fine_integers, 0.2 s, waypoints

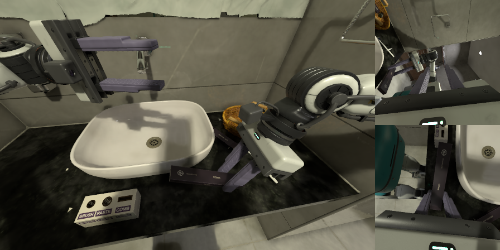R 310 -119 864, -4 37 -93, 100 -1 -5, 37. L 376 37 1126, -26 -96 4, -1 4 100, 50. Base. Head -4 40. Camera 155 -6 1185, 76 -5 -64, -7 -100 0
30992,-11866,86358,-20216,-19747,-3356,3698,37632,3665,112606,15199,-2174,-1932,4995,0,0,0,-686,6988

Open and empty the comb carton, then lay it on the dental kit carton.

30967,-12140,82758,-19203,-20650,-3889,3464,37660,3693,112619,15285,-2171,-1941,4995,0,5,-2,-661,6988
